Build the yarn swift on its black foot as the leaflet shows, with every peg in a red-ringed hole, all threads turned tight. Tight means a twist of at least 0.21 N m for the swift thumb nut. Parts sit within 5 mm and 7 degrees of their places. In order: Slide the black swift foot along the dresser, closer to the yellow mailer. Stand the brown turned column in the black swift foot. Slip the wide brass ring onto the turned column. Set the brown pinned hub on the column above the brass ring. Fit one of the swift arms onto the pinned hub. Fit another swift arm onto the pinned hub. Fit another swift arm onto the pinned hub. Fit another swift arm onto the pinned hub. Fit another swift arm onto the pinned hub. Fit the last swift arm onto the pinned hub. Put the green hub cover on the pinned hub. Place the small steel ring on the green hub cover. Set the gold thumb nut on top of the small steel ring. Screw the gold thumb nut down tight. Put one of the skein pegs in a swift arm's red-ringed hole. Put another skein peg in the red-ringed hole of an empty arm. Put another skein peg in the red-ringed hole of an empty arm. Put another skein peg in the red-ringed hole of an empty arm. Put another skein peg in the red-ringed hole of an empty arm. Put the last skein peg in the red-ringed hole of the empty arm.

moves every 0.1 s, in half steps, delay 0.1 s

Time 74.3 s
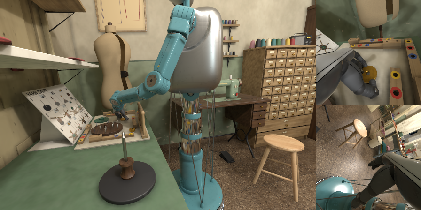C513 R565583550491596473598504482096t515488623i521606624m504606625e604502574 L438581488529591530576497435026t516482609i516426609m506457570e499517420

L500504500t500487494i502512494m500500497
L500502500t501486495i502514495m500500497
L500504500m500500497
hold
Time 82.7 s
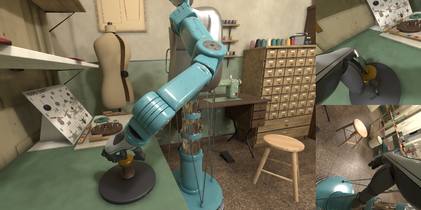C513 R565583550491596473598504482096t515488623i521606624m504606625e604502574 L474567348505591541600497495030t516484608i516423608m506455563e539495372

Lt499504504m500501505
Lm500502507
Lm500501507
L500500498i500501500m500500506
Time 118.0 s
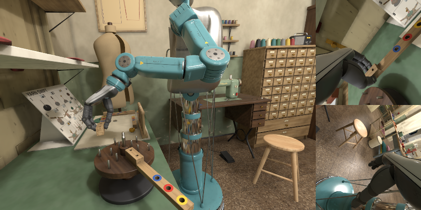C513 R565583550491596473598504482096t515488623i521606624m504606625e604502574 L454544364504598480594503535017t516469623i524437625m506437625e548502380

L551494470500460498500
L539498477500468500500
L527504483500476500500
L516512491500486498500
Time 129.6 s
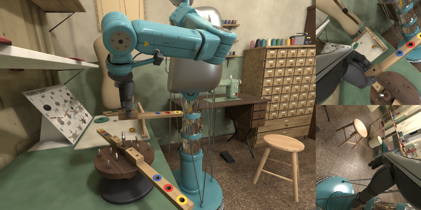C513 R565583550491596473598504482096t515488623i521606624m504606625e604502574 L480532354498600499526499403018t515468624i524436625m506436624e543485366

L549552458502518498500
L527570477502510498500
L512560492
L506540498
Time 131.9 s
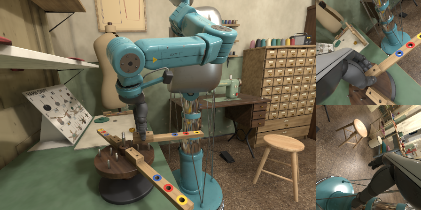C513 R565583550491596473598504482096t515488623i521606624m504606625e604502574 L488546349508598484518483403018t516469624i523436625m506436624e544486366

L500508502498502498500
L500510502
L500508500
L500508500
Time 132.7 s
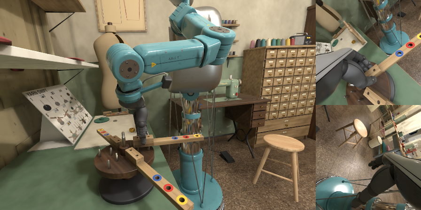C513 R565583550491596473598504482096t515488623i521606624m504606625e604502574 L487550349509598483517481403018t516469624i523436625m506436624e543486367

hold
L500500500
hold
L500502500
L500510500
L500518500
L500520500
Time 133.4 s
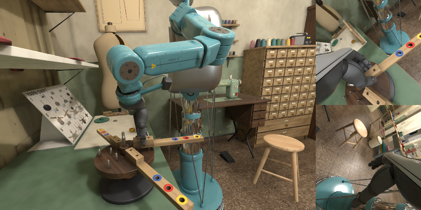C513 R565583550491596473598504482096t515488623i521606624m504606625e604502574 L488551349509598483517481403018t516469624i523436625m506436624e543487367

L500518500t501485495i499509497m500508497
L500510500t500495499i500503499m500503499
Lt500501500i500499500m500499500
Lt500501500i500499500m500499500
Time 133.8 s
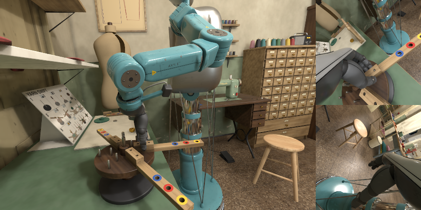C513 R565583550491596473598504482096t515488623i521606624m504606625e604502574 L487554349509598483517481403018t516469624i524436625m507436625e542488367

Lt500502500i500498500m500498500
Lt500502500i500498500m500498500
Lt500502500i500497500m500497500
Lt500503500m500499500
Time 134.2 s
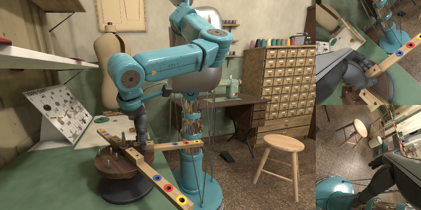C513 R565583550491596473598504482096t515488623i521606624m504606625e604502574 L487554349509598483517481403023t515471624i524434625m507433625e542488367

hold
Lt500502500m500500501
hold
Lm500499500
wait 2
L500490500
L500474500
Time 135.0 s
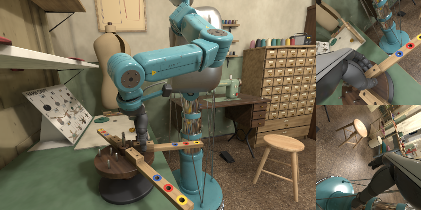C513 R565583550491596473598504482096t515488623i521606624m504606625e604502574 L487554349509598483517481403028t515474624i524431625m507431625e542488367

L500448502t500501500
L498426508
L493418526500494500500e522476491
L487424546500486500500e524488499
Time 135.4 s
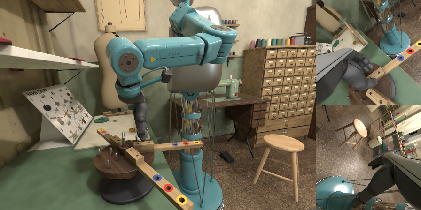C513 R565583550491596473598504482096t515488623i521606624m504606625e604502574 L487544349509598483517481403029t515475624i524431625m507431625e544485366

L480448573502476500500e522508509
L475472593502470502500
L471488605502468502500
L467494607502466502500
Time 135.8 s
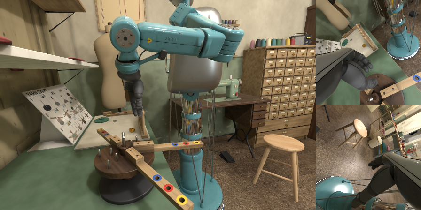C513 R565583550491596473598504482096t515488623i521606624m504606625e604502574 L484532363511598484531481407029t515475624i524431625m507431625e549485367

L461498605502464502500
L455500601502464502500
L445504598502464504500
L435506592502464504500
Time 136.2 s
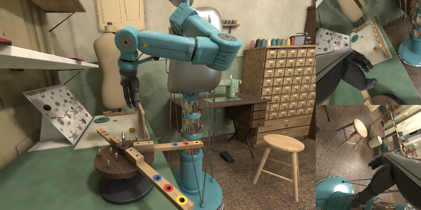C513 R565583550491596473598504482096t515488623i521606624m504606625e604502574 L476531386514598487554481418029t515475624i524431625m507431625e549491371

L425510582502464504500
L416512573502464504500
L408516563502466504500
L404518557500466504500e413528523
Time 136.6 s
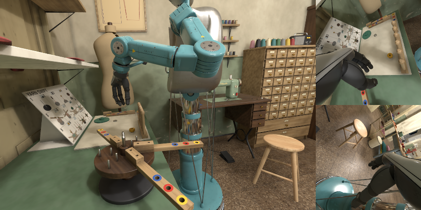C513 R565583550491596473598504482096t515488623i521606624m504606625e604502574 L461533404515598491574483435029t515475624i524431625m507431625e537496372

L402520551500466504500e411532535
L402520551500468504500e411534547
L408524559500466504500
L420528571498464504500
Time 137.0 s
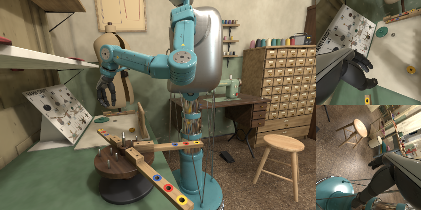C513 R565583550491596473598504482096t515488623i521606624m504606625e604502574 L441537415515599495588484454029t515475624i524431625m507431625e518502378

L449532586498462504500
L479532597498464504500
L513532602498468504500
L537530599498474502500
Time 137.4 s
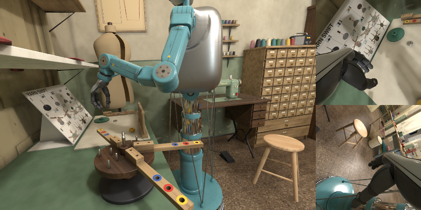C513 R565583550491596473598504482096t515488623i521606624m504606625e604502574 L430543433515599498597485479029t515475624i524431625m507431625e507511394

L555528592500478502500
L563528586500480502500
L569528584500482500500
L569526586498482500500
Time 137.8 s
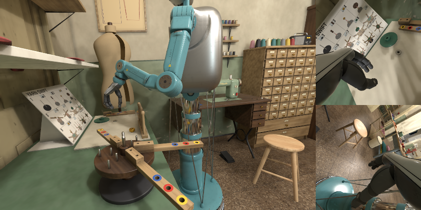C513 R565583550491596473598504482096t515488623i521606624m504606625e604502574 L440549452513599500599487497029t515475624i524431625m507431625e513519408

L569524586498482500500
L569524584500484500500e523512543
L567524582500484502500e503504526
L562528576498484500500e505506534
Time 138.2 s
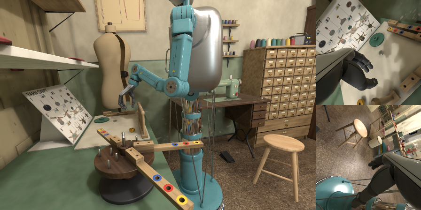C513 R565583550491596473598504482096t515488623i521606624m504606625e604502574 L455555471513599502599487510029t515475624i524431625m507431625e521523420

L550538560500486500500e517506539
L535544543500492500500
L519540521500496500500
L506532506
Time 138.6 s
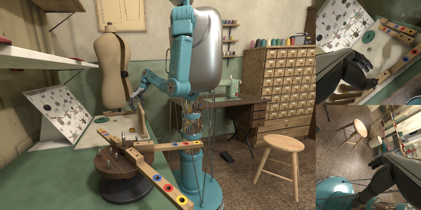C513 R565583550491596473598504482096t515488623i521606624m504606625e604502574 L465562484512599502597488520029t515475624i524431625m507431625e524524427

L500518500
L500508500
hold
L500500500
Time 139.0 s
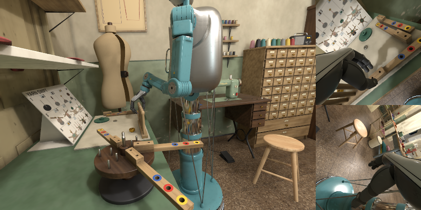C513 R565583550491596473598504482096t515488623i521606624m504606625e604502574 L466567484512599502597488520029t515475624i524431625m507431625e525524427

hold
hold
L498508500e492500494
L496518500e486498490
L496530500e484498487
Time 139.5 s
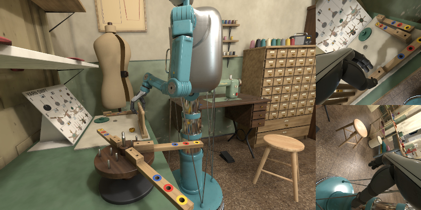C513 R565583550491596473598504482096t515488623i521606624m504606625e604502574 L466568485512599502597488520029t515475624i524431625m507431625e524524427

L498536500t500498500i500503500m500502500e490498490
L498530500i500501500m500501500
L500522500t501491498i500505499m500504499
Lt500497500i500502500m500503500
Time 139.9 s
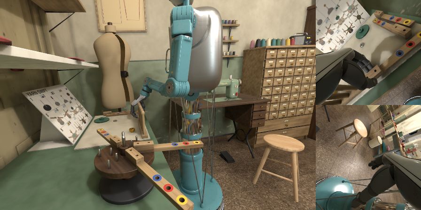C513 R565583550491596473598504482096t515488623i521606624m504606625e604502574 L466574485512599502597488520026t515474624i524433625m507432625e522524425

L500504500t500494499i500504499m500503499
Lt501488497i499507498m499506498
Lt502480494i499510497m499509497
hold
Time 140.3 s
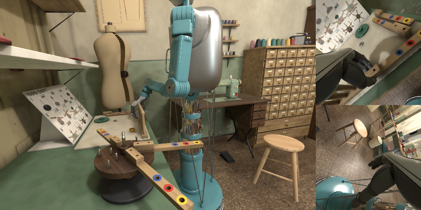C513 R565583550491596473598504482096t515488623i521606624m504606625e604502574 L466575485512599502597488520018t515469623i524436625m506436624e522524425

Lt502481493i498511497m500509497
Lt502481493i498512497m500510497
hold
hold
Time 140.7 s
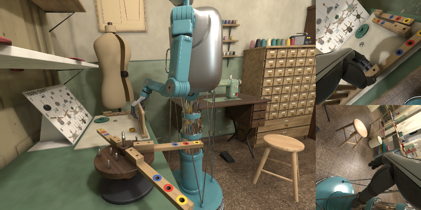C513 R565583550491596473598504482096t515488623i521606624m504606625e604502574 L465575485512599502597488520017t515468623i523436625m506436625e522524425

hold
L500490500
L500474498
L498448496502498500500
L494426490502496500500
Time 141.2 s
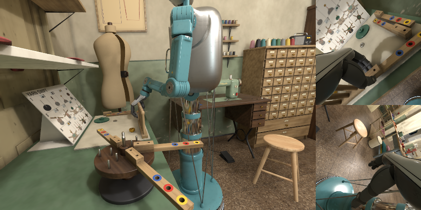C513 R565583550491596473598504482096t515488623i521606624m504606625e604502574 L466571484512599502597488520017t515468623i524436625m506436625e522524425

L483416475500492500500
L471418455498488500500e472496489
L456440433498482500500e471494477
L445466418498476502500e477492469
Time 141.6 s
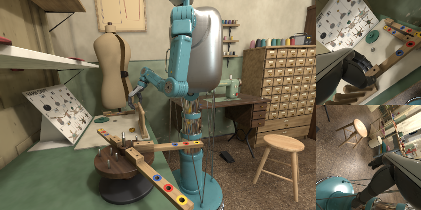C513 R565583550491596473598504482096t515488623i521606624m504606625e604502574 L462556479511599503596488526017t515468623i524436625m506436625e519523424

L441490410498472502500e485492464
L441504408498472502500e487492464
L441510406498472502500
L443508406498472502500
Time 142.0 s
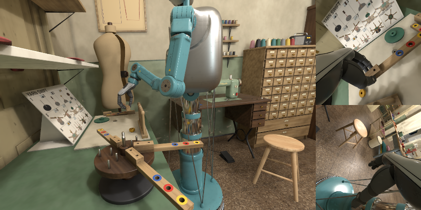C513 R565583550491596473598504482096t515488623i521606624m504606625e604502574 L450552461510599504590489543017t515468623i524436625m506436625e515522417

L449504404498472502500
L455502399498470504500
L467498395498468504500e495488466
L479494393496466502500e499488464
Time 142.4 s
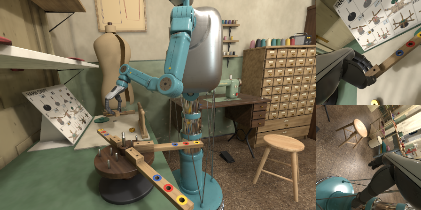C513 R565583550491596473598504482096t515488623i521606624m504606625e604502574 L438554437507600505577491564017t515468623i524436625m506436625e513519409

L495486392496464502500e507488466
L509482394496464502500e517490465
L523478395496464502500e525492465
L533474399496464502500e529492465
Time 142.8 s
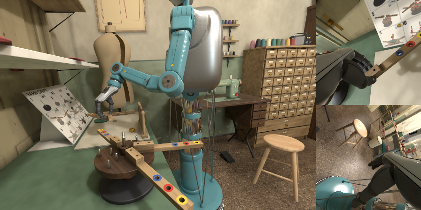C513 R565583550491596473598504482096t515488623i521606624m504606625e604502574 L437551417504600505560493580017t515468623i524436625m506436625e514517403

L537474401496464502500
L539476399496464502500
L539480399496466500500
L537482399496466500500
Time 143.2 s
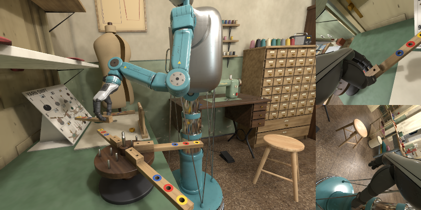C513 R565583550491596473598504482096t515488623i521606624m504606625e604502574 L445545393501600504534496594017t515468623i524436625m506436625e522515395

L535486397496466500500
L535490397496468500500e519484473
L535494397496468500500e515484472
L535496395496468498500
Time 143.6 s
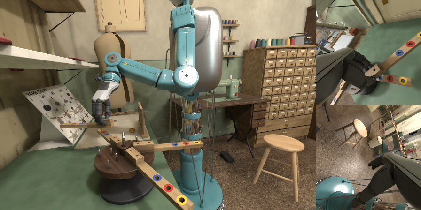C513 R565583550491596473598504482096t515488623i521606624m504606625e604502574 L452543374501600502514498599017t515468623i524436625m506436625e526513391

L533498401496470498500
L527498409496474500500
L522502427496478500500
L516506445496484500500
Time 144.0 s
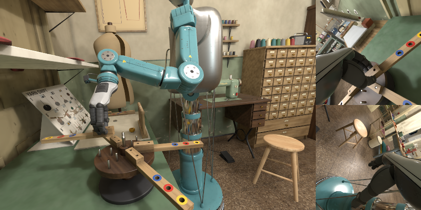C513 R565583550491596473598504482096t515488623i521606624m504606625e604502574 L458542352501600501492500600017t515468623i524436625m506436625e527510387

L509512470
L504518488498496500500
L502516498
hold
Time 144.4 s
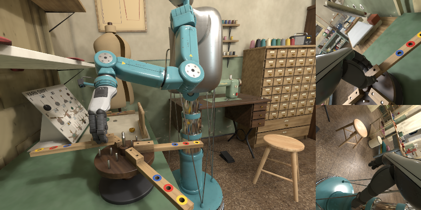C513 R565583550491596473598504482096t515488623i521606624m504606625e604502574 L461545345501600499484501599017t515468623i524436625m506436625e527510386

hold
L500500500
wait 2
L500502500502500502500
L500504498502500504500
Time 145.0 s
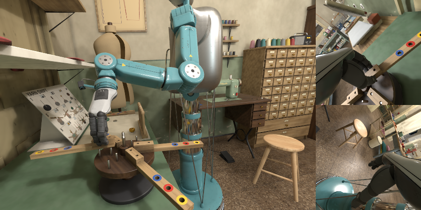C513 R565583550491596473598504482096t515488623i521606624m504606625e604502574 L461546345501600499484501599017t515468623i524436625m506436625e527510386

L500506498504500504500
L500508498
L500508500
L500508500
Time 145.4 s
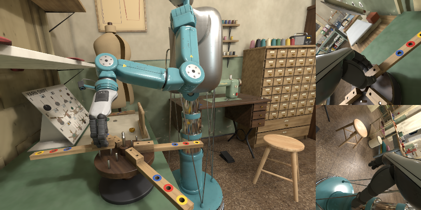C513 R565583550491596473598504482096t515488623i521606624m504606625e604502574 L461547344499600501484499599017t515468623i524436625m506436625e527510387

L500510500
L500510500e504496498
L500506500
hold
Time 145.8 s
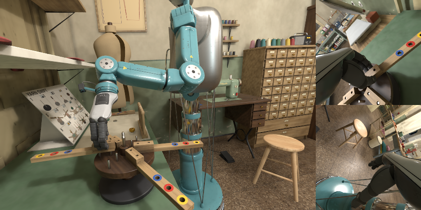C513 R565583550491596473598504482096t515488623i521606624m504606625e604502574 L461549344499600501484499599017t515468623i524436625m506436625e528510387

hold
hold
L500510500
L500518500
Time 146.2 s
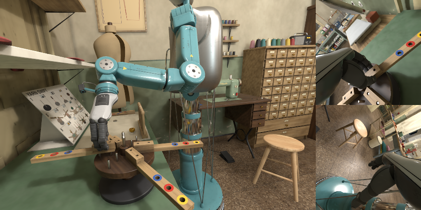C513 R565583550491596473598504482096t515488623i521606624m504606625e604502574 L461550344499600501484499599017t515468623i524436625m506436625e528510387

L500520500
L500518500t501486495i499509497m500508496
Lt500495499i500503499m500503499
Lt500501500i500499500m500499500
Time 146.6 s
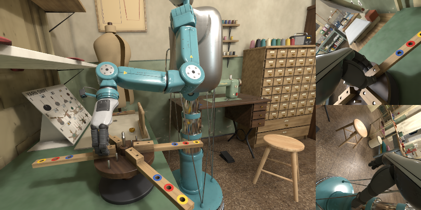C513 R565583550491596473598504482096t515488623i521606624m504606625e604502574 L461554344499600501484499599017t515468623i524437625m507436625e528511388

L500502500t500501500i500498500m500498500
Lt500501500i500498500m500498500
Lt500502500i500498500m500498500
Lt500503500i500497500m500497500
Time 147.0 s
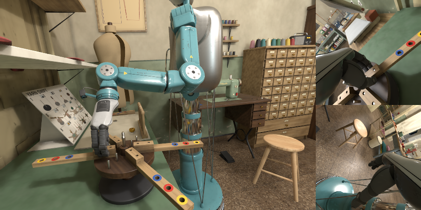C513 R565583550491596473598504482096t515488623i521606624m504606625e604502574 L461554344499600501484499599022t515470624i524434625m507434625e528511388

Lm500498500
Lt500502500
Lt500502501
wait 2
L500488500t500501500
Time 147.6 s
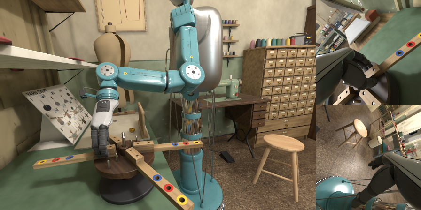C513 R565583550491596473598504482096t515488623i521606624m504606625e604502574 L461554344499600501484499599028t515474624i524431625m507432625e528511388

L500472500
L498452506500504500500m500499500
L496442514500508500500
L491456534500518500500
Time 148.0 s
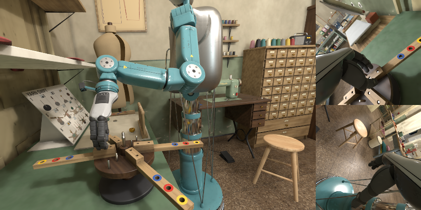C513 R565583550491596473598504482096t515488623i521606624m504606625e604502574 L460547345499600501486499599029t515475624i524431625m507431625e528510387

L488482554500528500500
L482502575500536500500e522504503
L477510589500544500500
L475514601500552500500
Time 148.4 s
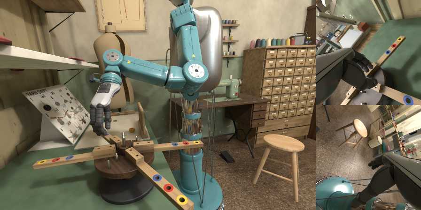C513 R565583550491596473598504482096t515488623i521606624m504606625e604502574 L457543358499600501508499600029t515475624i524431625m507431625e531510387

L473516607502556500500
L474516611502556500500
L474516611502556500500e504500500
L472516611500556500500e496498498
